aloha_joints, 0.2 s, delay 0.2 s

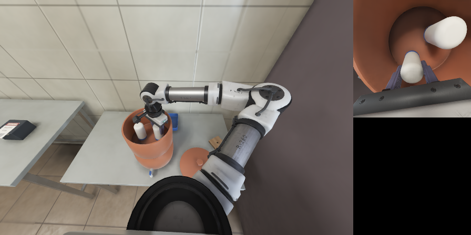R joints 47 105 -91 127 -78 80 117, 608 113 287, 0 0 -100, 62 79 0, 47. Torso joints 671. Base. Head 2 48. Camera 249 3 780, 67 2 -74, 4 -100 0
[0.817, 1.833, -1.587, 2.209, -1.368, 1.403, 2.035, 0.43, 0.671, 0.000, 0.000, 0.000, 0.038, 0.839]

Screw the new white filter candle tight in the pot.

[0.826, 1.867, -1.600, 2.220, -1.355, 1.361, 2.415, 0.34, 0.671, 0.000, 0.000, 0.000, 0.038, 0.838]
